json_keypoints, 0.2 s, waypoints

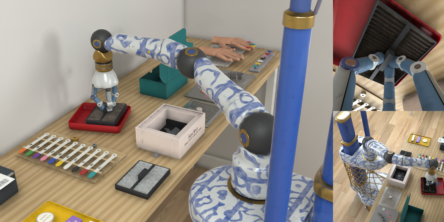R 681 -68 57, 0 1 -100, -91 -42 -1, 5, tips 0 -16 146, 3 6 145, -7 6 143. Base. Camera -359 961 815, 53 -70 -47, -80 -59 -2
{"arm": {"points": [680.2, -68.5, 177.5, 692.2, -62.3, 57.6, 669.1, -73.1, 57.4], "thumb": [0.0, -15.6, 146.0], "index": [2.9, 6.2, 145.1], "middle": [-7.3, 6.3, 143.2]}, "base": [0.0, 0.0, 0.000]}

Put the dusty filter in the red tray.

{"arm": {"points": [680.1, -68.7, 160.2, 689.9, -63.4, 40.3, 671.7, -71.9, 40.1], "thumb": [0.0, -9.6, 144.0], "index": [-3.1, 1.2, 141.1], "middle": [-1.3, 2.3, 140.2]}, "base": [-0.1, 0.1, 0.000]}
